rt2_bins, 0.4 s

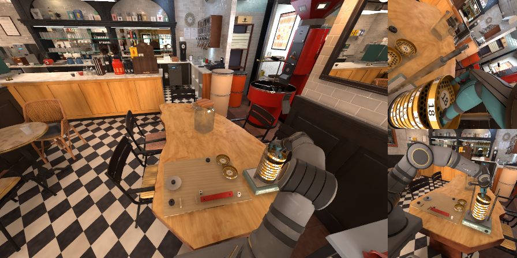R 467 -412 259, 3 -18 -98, 99 -14 6, 51, tips 4 -7 103, 16 78 106, 5 37 62. Base. Camera 26 140 788, 81 -16 -56, -20 -98 0

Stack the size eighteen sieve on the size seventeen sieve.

0 129 129 122 106 125 128 0 128 128 128 128 128 128 128 128 128 128 128 128
